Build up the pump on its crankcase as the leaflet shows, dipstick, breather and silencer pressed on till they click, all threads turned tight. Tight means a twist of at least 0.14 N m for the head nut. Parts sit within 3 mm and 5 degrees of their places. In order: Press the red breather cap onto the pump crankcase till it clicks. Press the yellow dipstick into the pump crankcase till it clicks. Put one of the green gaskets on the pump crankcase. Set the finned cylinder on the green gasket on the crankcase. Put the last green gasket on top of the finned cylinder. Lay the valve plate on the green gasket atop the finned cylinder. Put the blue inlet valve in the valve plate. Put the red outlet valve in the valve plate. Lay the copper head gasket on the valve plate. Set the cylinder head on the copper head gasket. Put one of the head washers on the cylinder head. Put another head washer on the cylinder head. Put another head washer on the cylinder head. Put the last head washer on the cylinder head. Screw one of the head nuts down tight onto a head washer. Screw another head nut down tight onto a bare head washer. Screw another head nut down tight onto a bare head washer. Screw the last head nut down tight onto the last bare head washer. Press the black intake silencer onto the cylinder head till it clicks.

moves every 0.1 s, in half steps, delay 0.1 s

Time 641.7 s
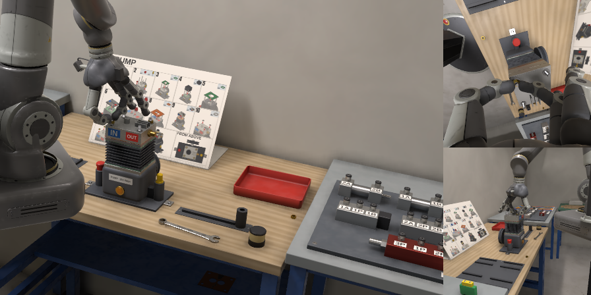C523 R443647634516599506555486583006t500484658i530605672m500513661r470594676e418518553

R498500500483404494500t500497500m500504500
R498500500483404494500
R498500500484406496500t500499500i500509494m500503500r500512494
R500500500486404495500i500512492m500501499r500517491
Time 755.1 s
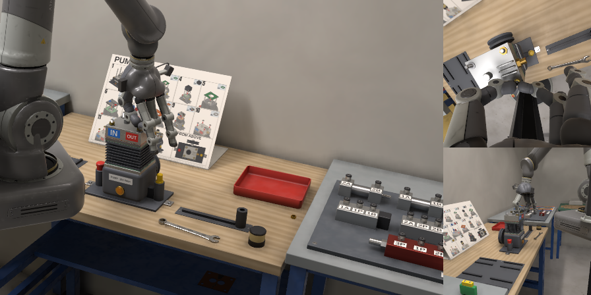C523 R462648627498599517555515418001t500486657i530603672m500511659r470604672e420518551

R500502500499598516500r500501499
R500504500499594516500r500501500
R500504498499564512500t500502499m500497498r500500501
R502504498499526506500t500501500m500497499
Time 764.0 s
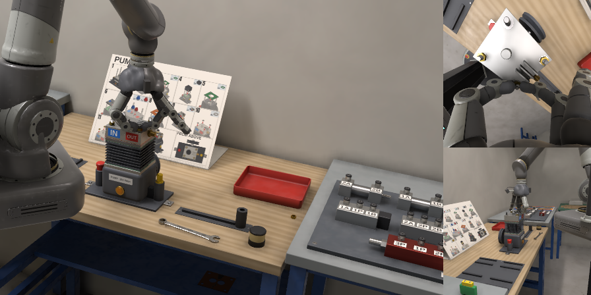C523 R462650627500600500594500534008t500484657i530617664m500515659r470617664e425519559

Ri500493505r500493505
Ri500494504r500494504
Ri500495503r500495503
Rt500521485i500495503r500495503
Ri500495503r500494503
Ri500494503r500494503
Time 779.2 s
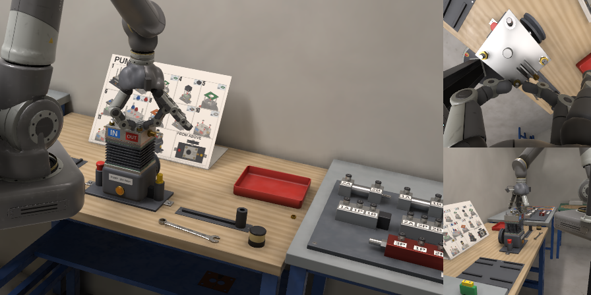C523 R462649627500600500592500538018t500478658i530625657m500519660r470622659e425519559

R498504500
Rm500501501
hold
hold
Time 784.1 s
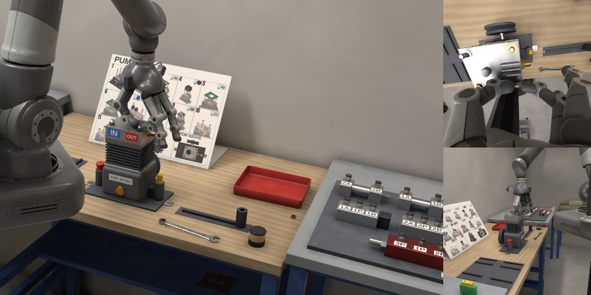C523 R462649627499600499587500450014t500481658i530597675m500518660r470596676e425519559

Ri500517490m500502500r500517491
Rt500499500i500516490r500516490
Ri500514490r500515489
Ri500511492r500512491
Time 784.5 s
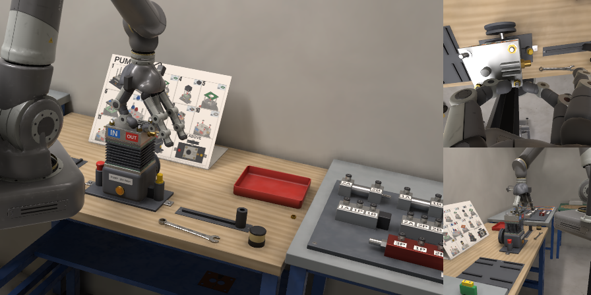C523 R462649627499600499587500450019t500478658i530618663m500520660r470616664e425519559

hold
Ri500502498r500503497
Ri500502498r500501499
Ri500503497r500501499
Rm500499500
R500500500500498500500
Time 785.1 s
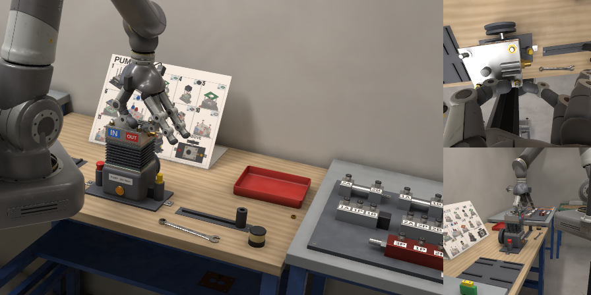C523 R462649627499600499587500450019t500478658i530622659m500520660r470624657e425519559

R500500500500484500500
R500500500500448500500
R500498500500416500500
R500496500500404500500
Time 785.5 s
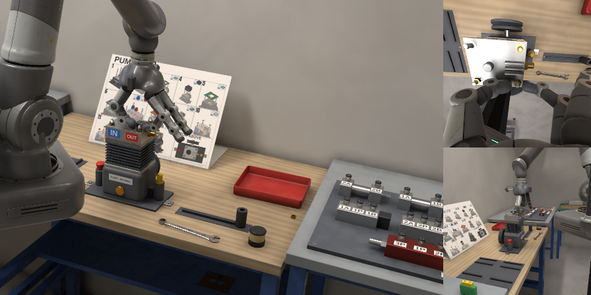C523 R462649627500600499599500484018t500478658i530622659m500519660r470624657e425519559

R500496500500404500500
R500502502500422500500
R500508500500460500500
R500510500
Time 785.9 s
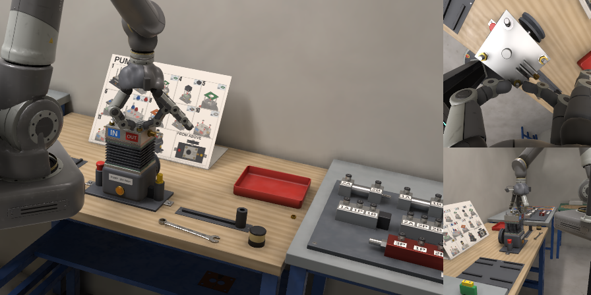C523 R462649627500600499593500538018t500478658i530622659m500519660r470624657e425519559

hold
R500504502m500501500
R500502500
Rt500501500
Rm500501501
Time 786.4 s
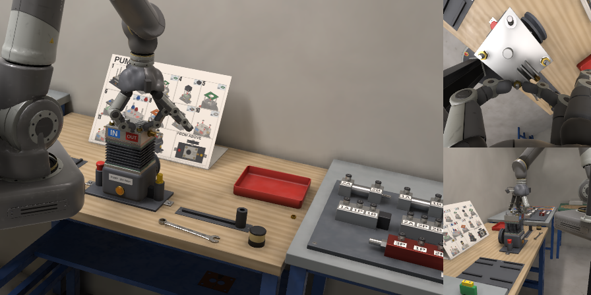C523 R462650627500600499593500538018t500478658i530622659m500519660r470624657e426519559

hold
Rt500505500i500503498m500496500
hold
Rm500495500
Rt500503500m500501500
Rt500498500m500500501
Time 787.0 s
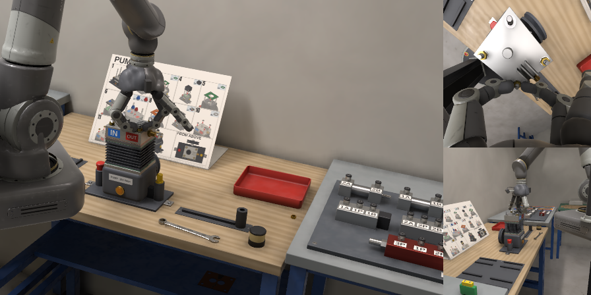C523 R462650627500600499593500538011t500483658i530624657m500517660r470624657e426519559

Rt500505497i500497502m500488494r500497502
Rt500513492i500493506m500475485r500493506
Rt500520486i500492506m500467475r500492506
Ri500492506m500468476r500492506
Rt500522486i500492506m500467476r500492506
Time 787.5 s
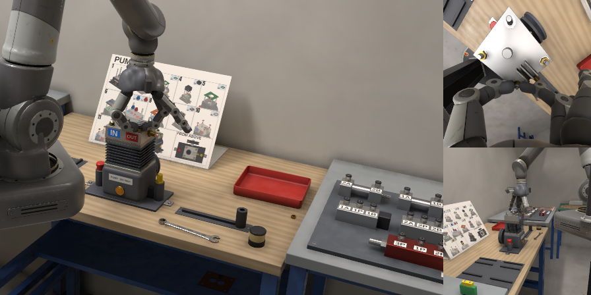C523 R462650627500600499593500538008t500483657i530617663m500515659r470617663e426519559

Ri500492505r500492505
Ri500492505m500466475r500492505
Ri500492505r500492505
Ri500492504r500492505
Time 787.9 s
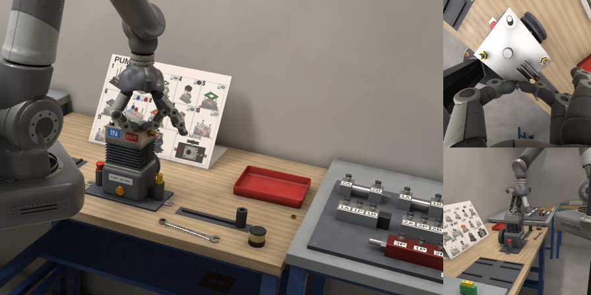C523 R462650627500600499593500538007t500484657i530608669m500515660r470607669e426519559

Ri500492504r500492505
Ri500493504r500492504
R498500500500508500500
R498498500500526500500i500495503
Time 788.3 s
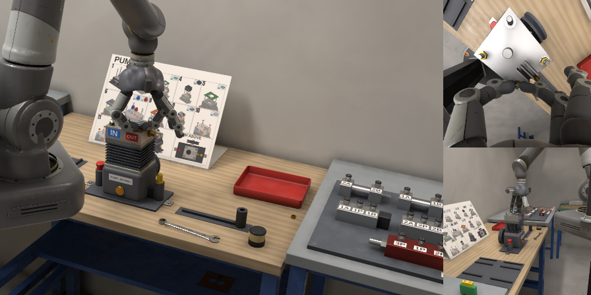C523 R462650627500600499593500537007t500484657i530598674m500515660r470597675e426519559

R500496500500540500500
R500494500500546500500
R500494500500546500500
R500494500502546500500
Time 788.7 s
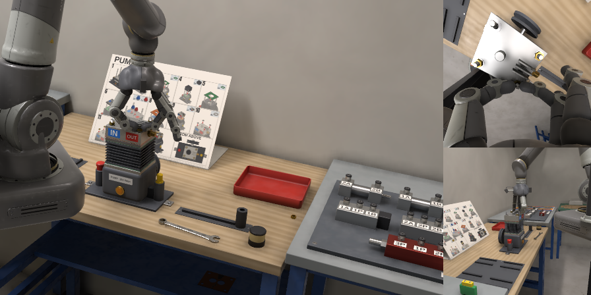C523 R462649627499600499600501508007t500484658i530595676m500514661r470596676e425519559

R500494500502538498500
R498496500500518498500
R498496500500504500500
hold
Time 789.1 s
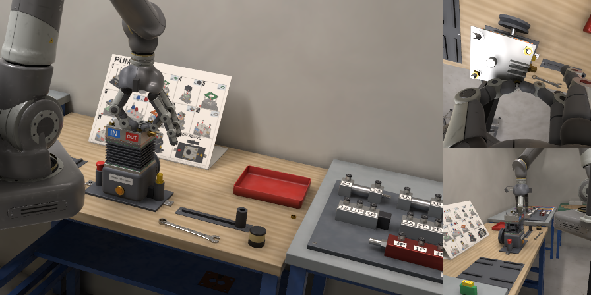C523 R462649627500600499599500487007t500484658i530595676m500514661r470596676e425519559

hold
R500496498500522500500
R500496498500544500500
R498496498500550500500
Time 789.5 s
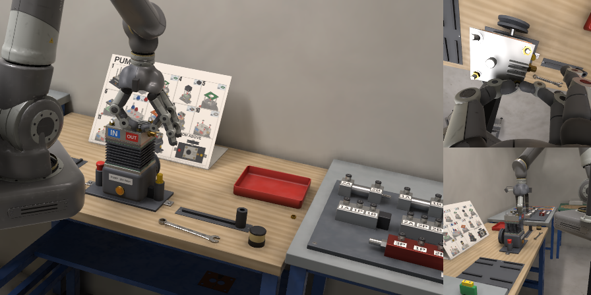C523 R462649627499600500597500475007t500484659i530595676m500514661r470596676e425519559

R498496498500546500500
R498496498500530500500
hold
hold
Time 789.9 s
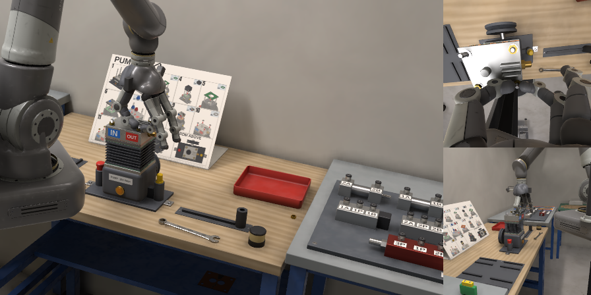C523 R462649627499600500587500450007t500484659i530595676m500514661r470596676e425519559

Rt500517488m500473480r500499500
Rt500506496m500490494
Rt500499500m500501500r500501500
Rt500498500m500502500r500501500
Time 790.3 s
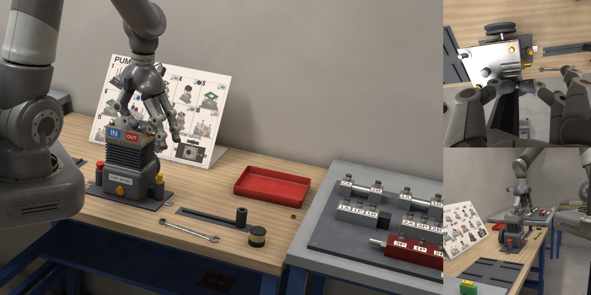C523 R462649627499600500586500450007t500484658i530595676m500514661r470595676e425519559

Rt500496500m500504500
R500500500t500494500m500505500
Rt500494500i500515492m500506500r500514492
Rt500496500i500520489m500503500r500517490
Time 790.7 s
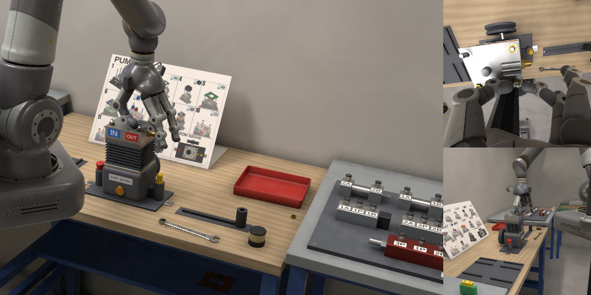C523 R462649627499600500587500450017t500479658i530598675m500520661r470599674e424519558

Ri500519488r500516490
Ri500515489r500514490
Ri500511491m500499499r500511492
Rr500509493
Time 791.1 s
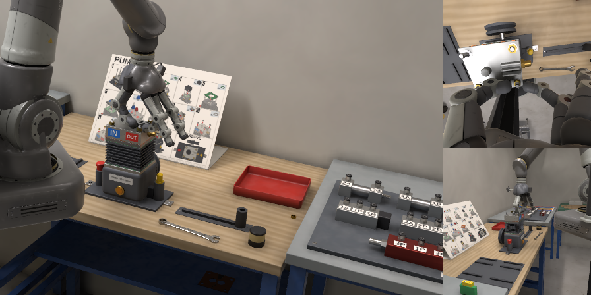C523 R462649627499600500587500450020t500477658i530620661m500521661r470619661e425519558

Rt500501500i500504497
Ri500502498
hold
R500498500r500501499
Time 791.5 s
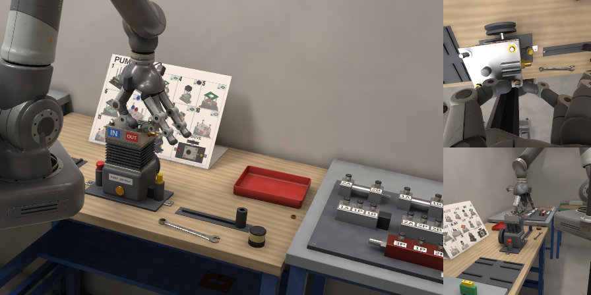C523 R462649627499600500587500450019t500478658i530622660m500520660r470624658e425519558

R506484499500502500500t500503499i500502499m500495498r500499501
R516472499500508500500t500500499i500505496m500499500r500501499
R544472496500522500500t500504498i500502498m500494497r500497502
R574482495500538500500t500500501i500502498m500501501r500501499
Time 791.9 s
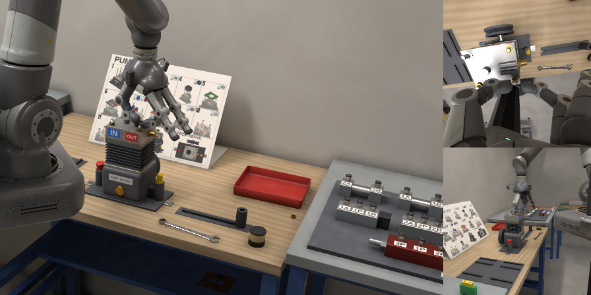C523 R466644627500600500582500443014t500479657i530623658m500517659r470623658e424519557

R598508495500550500500t500500501
R606532494498554500500
R610546494500556500500i500501499
R610550494500556498500
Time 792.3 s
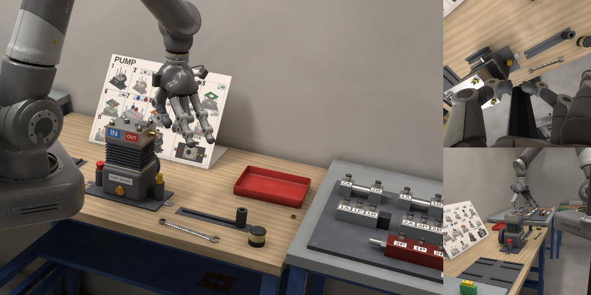C523 R489649626499600499553500415015t500480658i530624657m500518660r470625657e436523566

R608550492500556498500
R608550492500556498500
R608550494502554498500
R610550494502554496500
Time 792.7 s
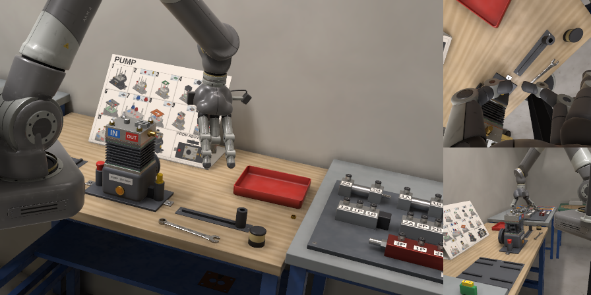C523 R513660625498600499514500401015t500480658i530625657m500518660r470625657e451532577

R608552494500556496500
R608552494500556498500
R608550494502554498500
R608550494502554498500
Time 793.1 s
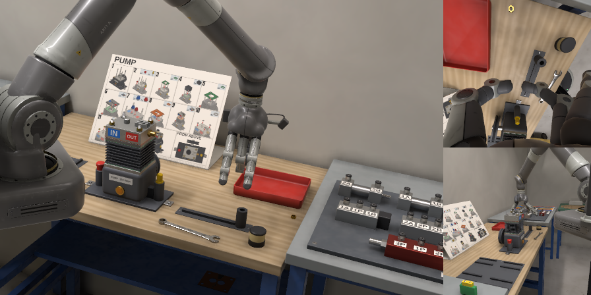C523 R537672623499600499472499404015t500480658i530625657m500518660r470625657e466546587

R610550494502556498500
R608552496502554498500
R600552495500550498500
R588550496500544496500
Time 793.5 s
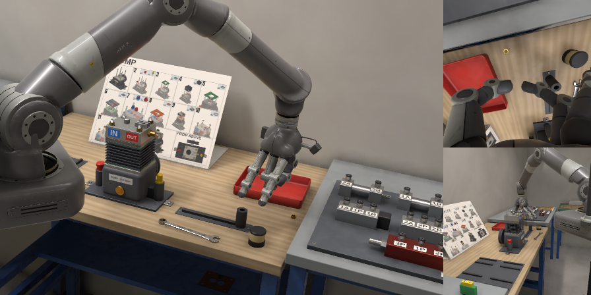C523 R560683622498600499436498424015t500480658i530625657m500518660r470625657e480565593

R560542498502532496500
R530530499502516498500
R510514501502506498500
hold
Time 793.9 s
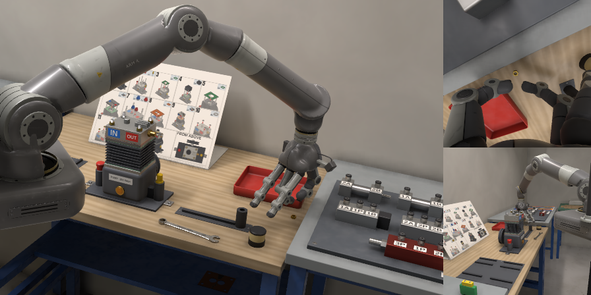C523 R568690622499600500424499435015t500480658i530625657m500518660r470625657e486575594

hold
hold
hold
hold
hold
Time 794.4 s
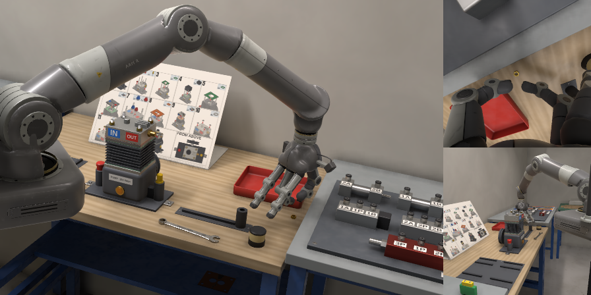C523 R568690622500600500424500435015t500480658i530625657m500518660r470625657e486575594

hold
R502506500500494500500
R502514500500490500500
R502526498500488500500
R500532498500490500500
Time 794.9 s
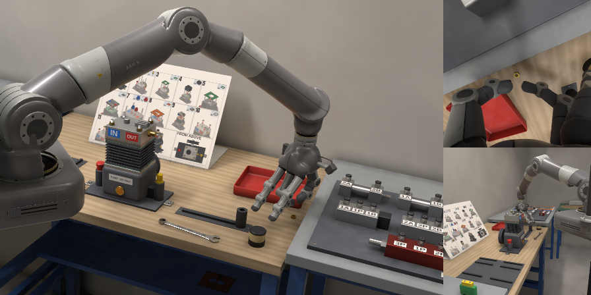C523 R569693622500600500429500430015t500480658i530625657m500518660r470625657e487577594

R500538500500494500500
R500536500
R500526500
R500514500
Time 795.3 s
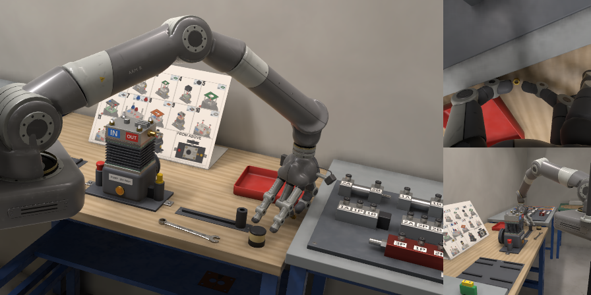C523 R569700622500600500430500428015t500480658i530625657m500518660r470625657e488581594

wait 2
R500500500
hold
Rt500504500m500496500
Rt500505500m500495500
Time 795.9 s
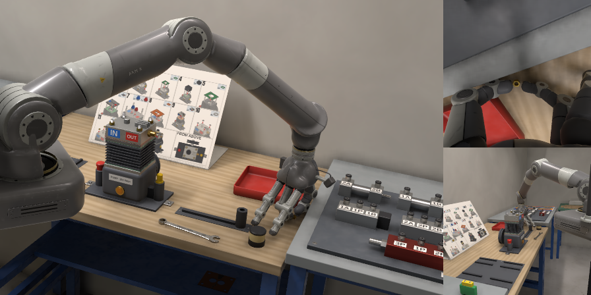C523 R569701622500600500430500428014t500480658i530625657m500518660r470625657e489581594

Rt500505500m500495500
Rt500504500m500495500
Rt500499500m500499500
Rt500501498i500498502m500496497r500497502
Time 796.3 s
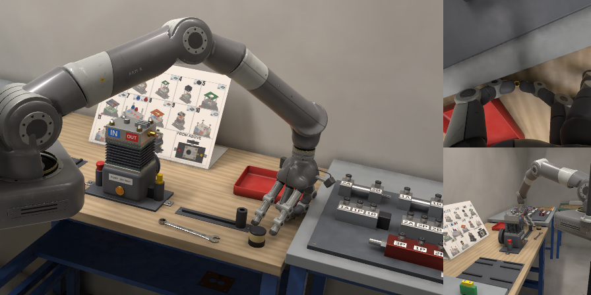C523 R569701622500600500430500428007t500484659i530625657m500514661r470625657e489581594

Rt500502497i500493506m500494496r500493506
Rt500505497i500493506m500492496r500493506
Ri500492506r500492506
Rt500505498i500492506r500492506
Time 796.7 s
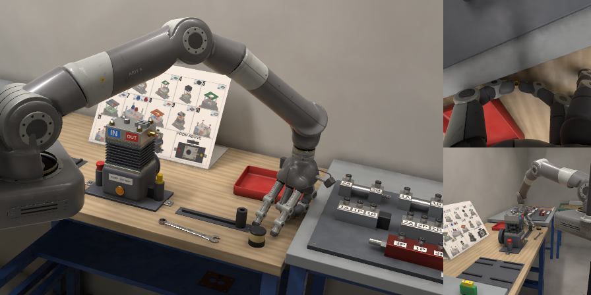C523 R569701622500600500430500428006t500483658i530617663m500512660r470617663e489581594

Ri500492506r500492505
Ri500492505r500492505
Ri500492505r500492505
Ri500492505r500492505
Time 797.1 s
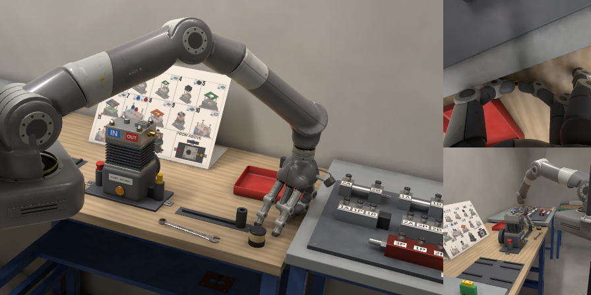C523 R569701622499600500430499428006t500484658i530611668m500512660r470610668e489582594

R502500500i500492505r500492505
R502494500i500492505r500492505
R500482500i500492505r500492505
R498466500i500492504r500492504
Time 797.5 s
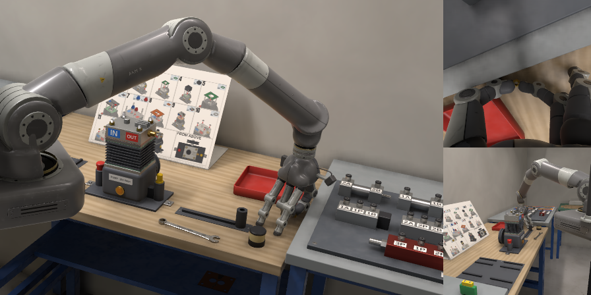C523 R569699622499600500430499428006t500484658i530603672m500512660r470603672e488580594

R496446502500496498500m500493497r500493503
R492436503500488500500i500496502r500494502
R480438504500468500500i500496502
R467446507500448500500
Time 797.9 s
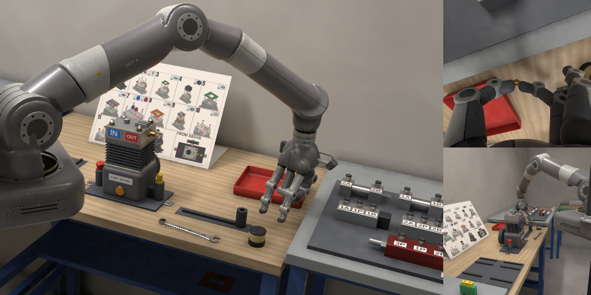C523 R567686622500600500440500420005t500484658i530597676m500512660r470595676e484571593

R453456510500430500500
R443464513500418500500
R441468514498414502500
R441470515498412502500e477454472
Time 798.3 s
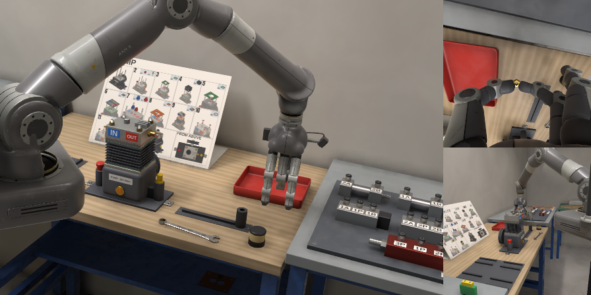C523 R555678625501600500495500400005t500484658i530595676m500512660r470594676e478558589

R441470515500410502500
R443470513500412500500
R441468514500412500500
R439470514498412502500
